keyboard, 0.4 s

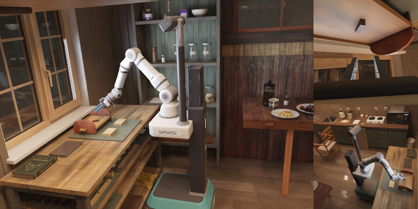R -545 681 2048, -79 53 -32, 38 1 -92, 38. Base. Camera 839, -2 31 95, 100 7 0

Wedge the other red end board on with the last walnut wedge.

> d7 f24 w2 e15 l4 x3
